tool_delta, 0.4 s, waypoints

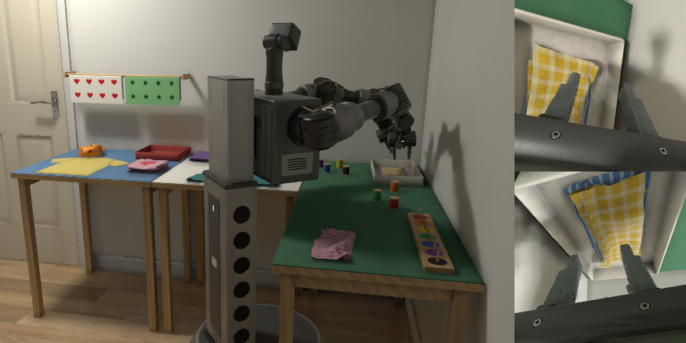R 630 451 2044, 19 86 48, -97 10 21, 48. L 658 451 2217, 50 81 29, 86 -44 -25, 48. Base. Camera 1332, 0 25 97, 100 -1 0

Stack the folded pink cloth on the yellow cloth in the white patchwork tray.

R492511485498503500503 L507495482504500501500 B500500500
